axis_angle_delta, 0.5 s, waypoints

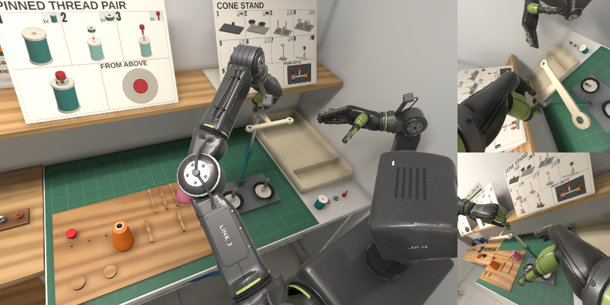R 358 -284 1183, 16 89 -42, 98 -18 0, 96, tips 15 -12 123, 21 106 124, 4 106 125, -13 107 122, -28 104 102. L 519 -116 1198, 30 -7 -95, 19 98 -2, 8, tips 15 -30 124, 15 -61 125, 7 -45 62, -10 -43 56, -22 -41 51. Base. Camera 43 415 1681, 53 -48 -70, -56 -81 14

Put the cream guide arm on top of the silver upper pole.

right position: 0.0 0.0 0.0; thumb: 0.0 0.0 0.0; index: 0.0 0.0 0.0; middle: 0.0 0.0 0.0; ring: 0.0 0.0 0.0; little: 0.0 0.0 0.0
left position: 0.0 0.0 -1.1; gripper: 0.0; thumb: 0.2 -2.0 -0.7; index: 0.3 1.9 -0.7; middle: 0.0 0.0 0.0; ring: 0.0 0.0 0.0; little: 0.1 0.0 0.1
base: 0.0 0.0 0.0
